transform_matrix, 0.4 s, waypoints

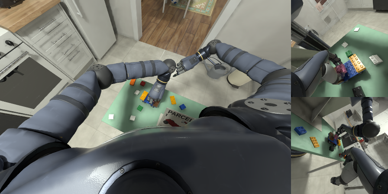R 449 -321 112, 18 33 -93, -40 89 23, 52, tips 15 1 124, 15 92 125, 6 44 74, -10 40 66, -21 39 60. L 326 -106 82, 0 2 -100, 74 -67 -2, 25, tips 13 -28 124, 22 -68 125, 4 -67 125, -10 -43 56, -22 -41 51. Base. Head -13 67. Camera 107 -13 655, 38 -8 -92, -22 -98 0
right matrix: -0.899 -0.397 0.184 0.449 -0.326 0.888 0.325 -0.321 -0.292 0.233 -0.928 0.112; gripper: 0.052; thumb: 0.015 0.001 0.124; index: 0.015 0.092 0.125; middle: 0.006 0.044 0.074; ring: -0.010 0.040 0.066; little: -0.021 0.039 0.060
left matrix: 0.667 0.745 0.001 0.326 0.745 -0.667 0.023 -0.106 0.018 -0.015 -1.000 0.082; gripper: 0.025; thumb: 0.013 -0.028 0.124; index: 0.022 -0.068 0.125; middle: 0.004 -0.067 0.125; ring: -0.010 -0.043 0.056; little: -0.022 -0.041 0.051
base: 0.000 0.000 0.000
head: -0.218 1.175

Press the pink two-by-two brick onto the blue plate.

right middle: 0.007 0.044 0.075; ring: -0.010 0.040 0.065
left matrix: 0.667 0.745 0.002 0.326 0.745 -0.667 0.023 -0.105 0.018 -0.014 -1.000 0.068; gripper: 0.010; thumb: 0.018 -0.069 0.104; index: 0.020 -0.045 0.117; middle: 0.005 -0.046 0.116; little: -0.021 -0.041 0.051
